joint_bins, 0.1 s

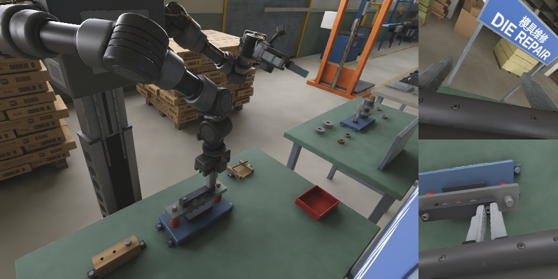R joints 95 -15 -131 78 -49 13 -170, 495 41 132, 0 0 -100, 8 100 0, 9. L joints 29 47 -5 134 -46 -38 -77, 576 273 485, 92 -39 -7, -35 -87 34, 110. Torso joints 883. Base. Camera 828 -402 670, -52 65 -55, 75 66 6

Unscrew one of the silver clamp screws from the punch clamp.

123 131 137 126 118 123 165 55 128 128 128 128 128 128 128 255 128 128 128 128
